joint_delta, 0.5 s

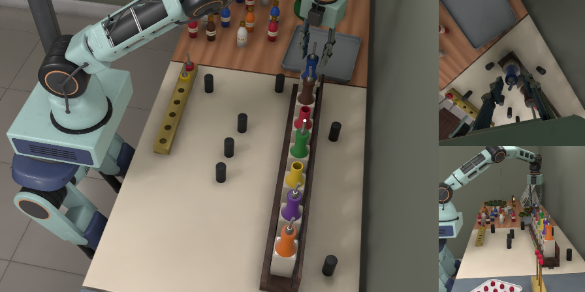R joints -7 52 46 65 -35 77 -19, 566 308 984, -1 1 -100, 93 -38 -1, 48. Torso joints 340. Base. Camera 541 -785 1903, -13 62 -77, 98 21 0

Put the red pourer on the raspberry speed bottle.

R499494502492504511497499
